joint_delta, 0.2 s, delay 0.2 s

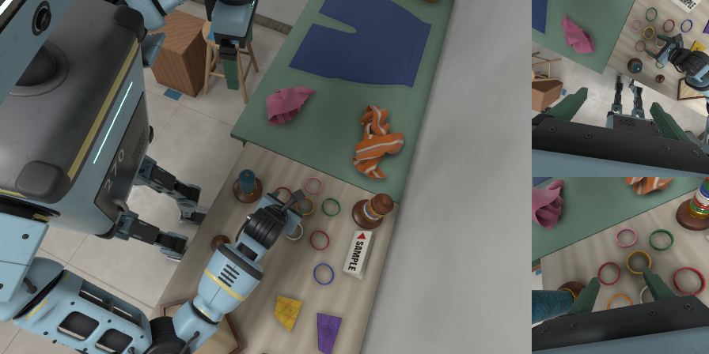R joints 65 25 -67 100 -126 59 0, 483 21 878, 26 58 -77, 91 -42 -2, 75. L joints 127 36 -64 114 -58 115 -91, 330 156 1258, 0 0 -100, 0 -100 0, 110. Torso joints 475. Base. Camera 434 -229 1641, -4 39 -92, 98 18 4

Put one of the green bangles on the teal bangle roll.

R558376517253502457463500 B500500500
